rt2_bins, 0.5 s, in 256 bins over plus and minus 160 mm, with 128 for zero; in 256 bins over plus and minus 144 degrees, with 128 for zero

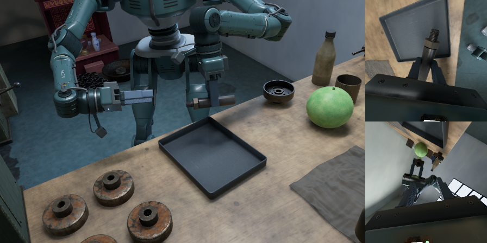R 557 43 1000, -29 95 -11, -68 -29 -68, 53. L 546 219 979, 22 7 -97, -94 -24 -23, 27. Camera 1254 243 1445, -79 -13 -60, -10 99 -8

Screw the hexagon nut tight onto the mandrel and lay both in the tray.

0 131 116 129 128 128 128 133 158 111 59 129 133 125 255
